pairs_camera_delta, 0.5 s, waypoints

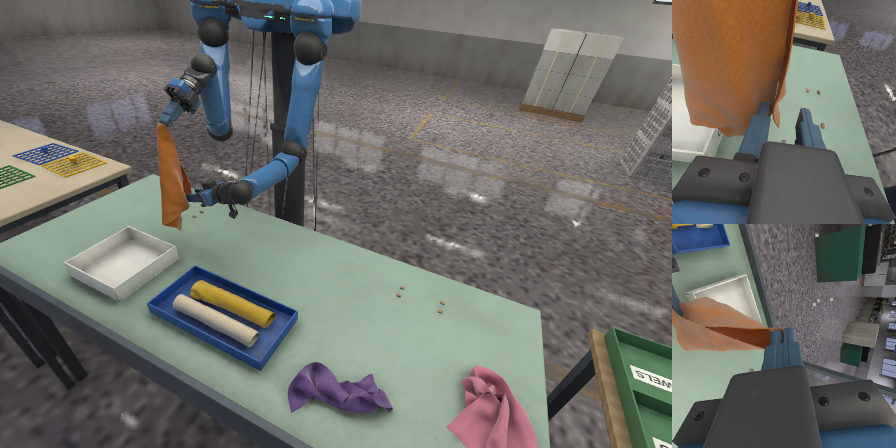R -510 -309 979, -39 87 -28, -19 -38 -91, 2. L -496 -101 1142, -87 -1 49, 43 -50 75, 32. Base. Camera 824, 8 -81 -58

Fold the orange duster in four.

R: position x=+0 y=+0 z=+0 rotation rx=+0.0 ry=-0.1 rz=+0.0 grip=-1 | L: position x=-3 y=+2 z=-2 grip=-26 | base forward=+0 left=+0 turn_left=+0.0
